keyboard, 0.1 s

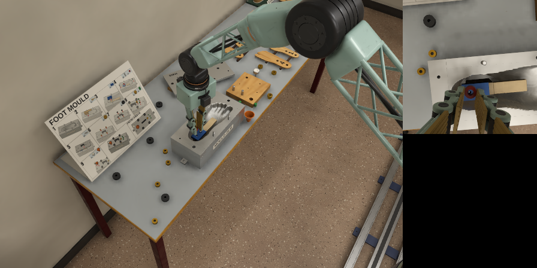R -14 1045 860, 0 100 0, 76 0 65, 21. Base. Camera 1187, 0 79 62, 100 -1 0

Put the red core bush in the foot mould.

> d5 f3 w3 q3 x9
